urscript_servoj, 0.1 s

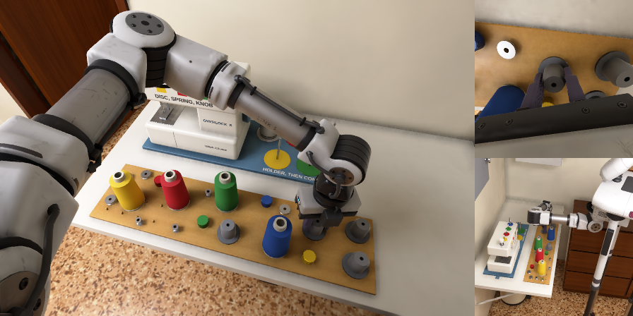R joints -28 93 110 111 -85 -70 -120, 647 -189 35, 0 0 -100, 60 -80 0, 33. Torso joints 657. Base. Camera 324 -201 588, 54 37 -76, 55 -83 -1
servoj([-0.4943, 1.6204, 1.9232, 1.9442, -1.4816, -1.2278, -2.0985])
rq_move(179)
set_torso([0.657])
set_base([0.000, 0.000, 0.0000])

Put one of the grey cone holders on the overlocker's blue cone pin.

servoj([-0.5022, 1.6358, 1.9013, 1.9537, -1.5016, -1.2426, -2.0941])
rq_move(190)
